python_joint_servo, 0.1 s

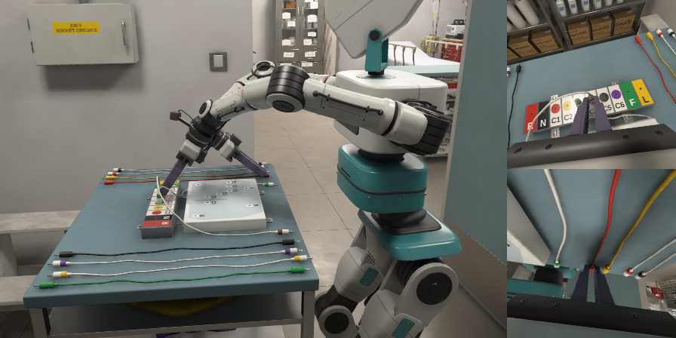R joints 103 37 -129 79 -44 104 -147, 337 -269 20, -77 3 -64, -3 -100 0, 13. L joints 110 -6 -123 67 -92 53 -109, 643 -57 60, 57 -5 -82, -12 -99 -2, 13. Torso joints 333. Base. Camera 530 1158 523, -11 -94 -32, -99 12 -2
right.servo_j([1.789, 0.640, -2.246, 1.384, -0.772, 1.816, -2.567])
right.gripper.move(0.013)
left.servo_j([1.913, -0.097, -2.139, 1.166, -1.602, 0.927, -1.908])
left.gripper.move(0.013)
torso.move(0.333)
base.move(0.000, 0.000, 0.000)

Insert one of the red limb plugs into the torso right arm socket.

right.servo_j([1.788, 0.638, -2.245, 1.378, -0.771, 1.819, -2.570])
right.gripper.move(0.000)
left.servo_j([1.887, -0.103, -2.146, 1.153, -1.597, 0.922, -1.917])
left.gripper.move(0.000)
